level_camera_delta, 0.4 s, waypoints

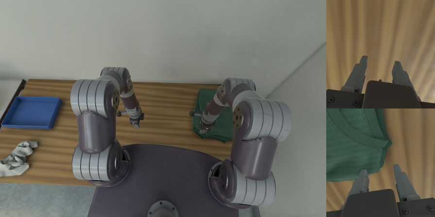R 238 905 349, 0 100 0, -13 0 -99, 49. L -158 923 390, 0 100 1, -13 1 -99, 49. Base. Head 8 62. Camera 1024, 0 88 47, 100 0 0

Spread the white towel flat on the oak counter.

R499500499500500500500 L499500500500500500500 B464622511 E502500
